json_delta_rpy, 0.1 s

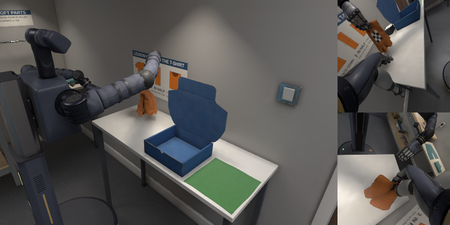R 570 -29 1055, 10 -9 -99, -68 72 -14, 0, tips 8 50 120, 18 57 126, 2 60 128, -12 49 122, -27 51 109. L 386 210 934, 8 -15 -99, -53 83 -16, 96, tips 15 12 123, 21 -106 124, 4 -106 125, -12 -107 122, -28 -101 104. Base. Camera -269 -1077 1549, 64 63 -44, 70 -71 1

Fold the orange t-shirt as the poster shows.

{"right": {"position": {"x": 5.6, "y": -3.4, "z": -0.3}, "rotation": {"roll": -0.5, "pitch": -1.0, "yaw": 2.6}}}
